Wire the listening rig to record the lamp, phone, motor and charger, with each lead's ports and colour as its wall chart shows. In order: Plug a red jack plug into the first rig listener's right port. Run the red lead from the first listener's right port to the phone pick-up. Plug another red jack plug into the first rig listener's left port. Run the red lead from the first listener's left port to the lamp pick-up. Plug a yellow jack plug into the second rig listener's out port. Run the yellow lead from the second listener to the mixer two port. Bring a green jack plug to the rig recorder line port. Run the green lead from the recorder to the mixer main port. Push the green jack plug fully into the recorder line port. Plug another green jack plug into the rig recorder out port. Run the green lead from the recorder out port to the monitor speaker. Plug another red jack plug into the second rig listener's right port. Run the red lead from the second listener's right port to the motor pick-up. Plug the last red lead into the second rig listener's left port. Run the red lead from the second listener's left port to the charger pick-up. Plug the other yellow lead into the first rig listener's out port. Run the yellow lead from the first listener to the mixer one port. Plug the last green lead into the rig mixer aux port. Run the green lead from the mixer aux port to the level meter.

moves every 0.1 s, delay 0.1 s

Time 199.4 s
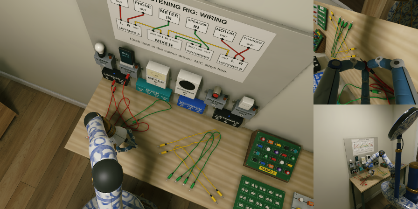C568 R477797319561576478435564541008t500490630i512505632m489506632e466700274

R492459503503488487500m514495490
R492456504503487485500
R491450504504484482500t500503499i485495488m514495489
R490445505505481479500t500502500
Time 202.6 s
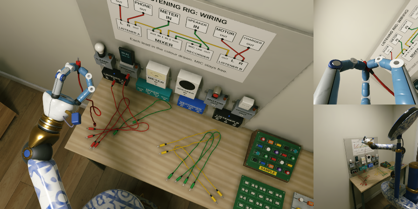C568 R453646337544463582518593533008t500491631i512505631m489506632e459687214

R499493500
Rt500499502i483498487
hold
Ri482498486
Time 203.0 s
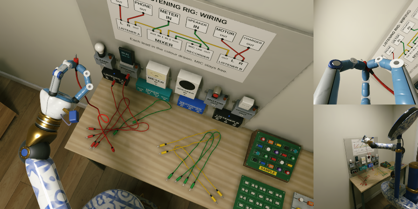C568 R453644337544463582518593533008t500490631i512505631m489506632e459687215

hold
Rt500501500i483498487
hold
hold
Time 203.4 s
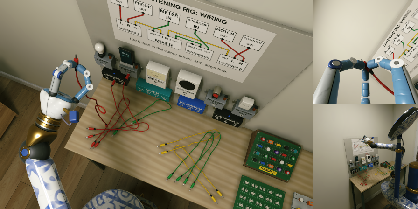C568 R453644337544462582518593533009t500489632i512505631m488506631e459687215

hold
hold
hold
hold
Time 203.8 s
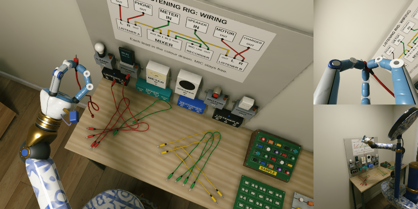C568 R453644337544462582518593533009t500489632i512505631m489506631e459687215

hold
hold
hold
Ri483499487
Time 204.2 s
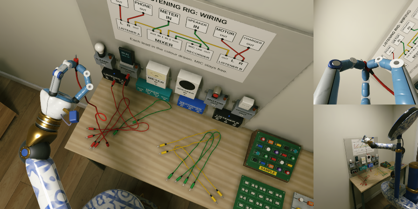C568 R453644337544462582518593533008t500489632i512505631m489506631e459687215

Rt500501499
Rm516496488
Ri483499488
hold
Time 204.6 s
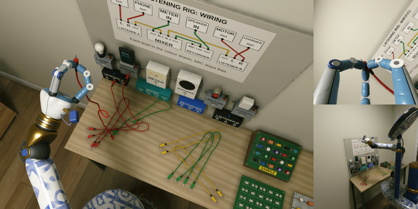C568 R453644337544462582518593533008t500489632i512505631m488506631e459687215

hold
hold
hold
hold
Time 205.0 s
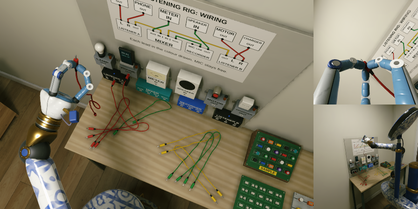C568 R453644337544462582518593533009t500489631i511506631m488506631e459687215

hold
hold
hold
hold
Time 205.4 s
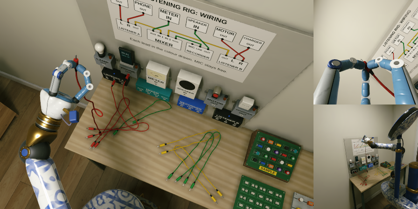C568 R453644337544462582518593533009t500489631i511506631m488506631e459687215

hold
hold
hold
hold
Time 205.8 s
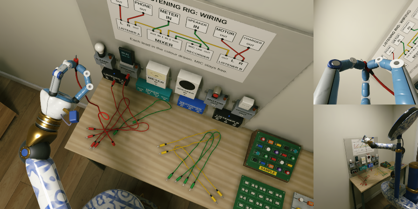C568 R453644337544462582518593533009t500489631i511506631m488506631e459687215

hold
hold
hold
hold
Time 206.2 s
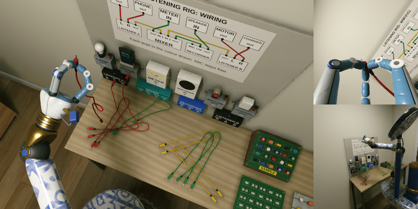C568 R453644337544462582518593533009t500489631i511506631m488506631e459687215

hold
hold
hold
hold
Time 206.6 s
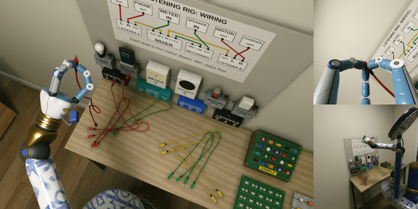C568 R453644337544462582518593533009t500489631i511506631m488506631e459687215

hold
hold
hold
hold
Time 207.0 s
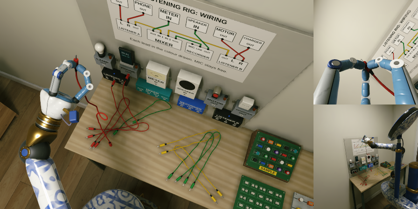C568 R453644337544462582518593533009t500489631i511506631m488506631e459687215

hold
hold
hold
Rm516497488
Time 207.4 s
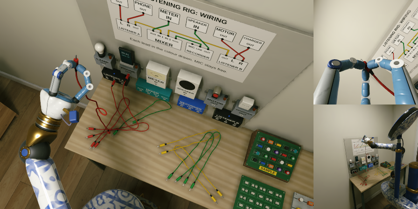C568 R453644337544462582518593533009t500489631i511506631m488506631e459687215

hold
hold
Ri484498489
hold
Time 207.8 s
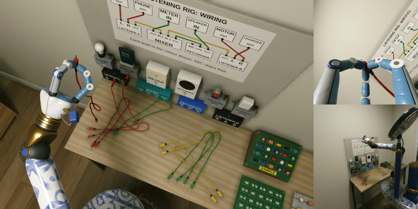C568 R453644337544462582518593533009t500489631i511506631m488506631e459687215

hold
hold
hold
hold
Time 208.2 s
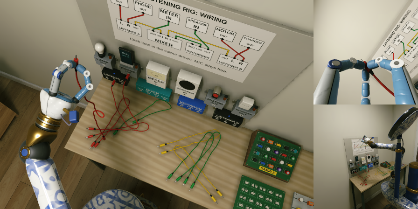C568 R453644337544462582518593533009t500489631i511506631m488507631e459687215

hold
hold
hold
R503500499
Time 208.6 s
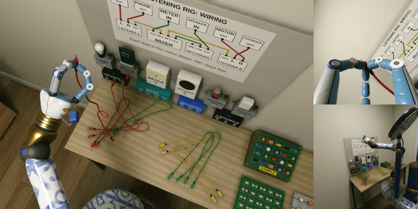C568 R453644337544462582518593533009t500489631i511506631m488507631e459687215

R514500494500503500500
R526500488500507500500
R532500485500509500500
R534499484500509500500m517497488
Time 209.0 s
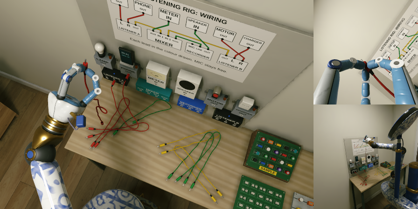C568 R460644334549462578520593532009t500489631i511506631m488507631e460688212

R534499485500510501500
R533501485500510501500
R532504485500510500500
R532506484500511500500
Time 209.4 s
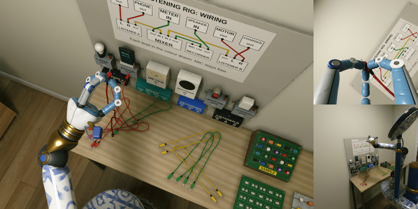C568 R476645327560462571524593529009t500489631i511506631m488507631e459689207

R532510485499511500500
R532513485499511500500
R533518485500512501500
R533523485501512501500
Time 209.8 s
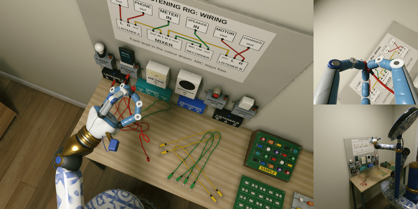C568 R490650319570462560529593524009t500489631i511506631m488507631e458690203

R533528485500512500500
R529531487500510500500
R511528496500504501500
R491525506499498501500
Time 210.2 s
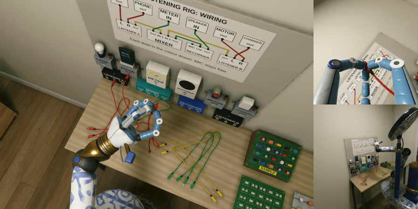C568 R503664313578462549532592520009t500489631i511506631m488507631e457691201

R481526510498496502500
R477529511498497504500
R473535513496497506500
R468542516494495507500
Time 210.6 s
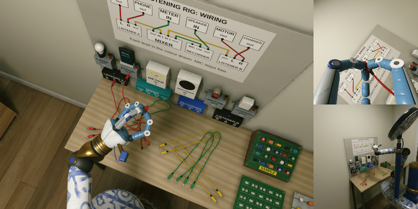C568 R494675317577466554528594519009t500489631i511506631m488507631e457690202

R465544516493494508500
R464546516492494509500
R463547517492493510500
R464547517491492511500
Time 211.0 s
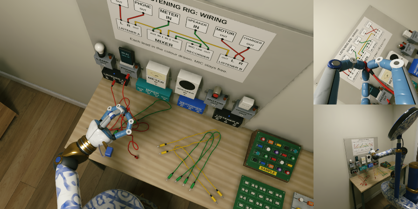C568 R479695324575481563515598511009t500489631i511506631m489507631e458689209

R465547516490491512500
R465547517489491513500
R466547520489490513500
R469546524489490513500
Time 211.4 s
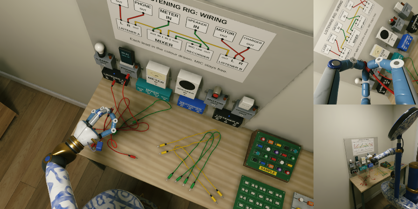C568 R462717332568504573496600497009t500489631i511506631m489507631e458687218

R473545528489490513500
R476546533489490513500
R480544537490490513500
R484543540489490513500
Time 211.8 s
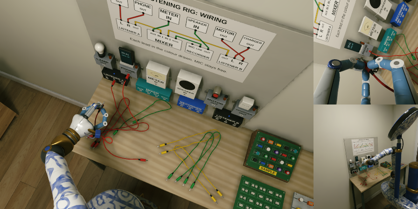C568 R450738346554528579479596480009t500489631i511506631m489507631e458686232

R487542543489490513500
R488541544490490512500
R488541544491490511500
R488542544492491511500
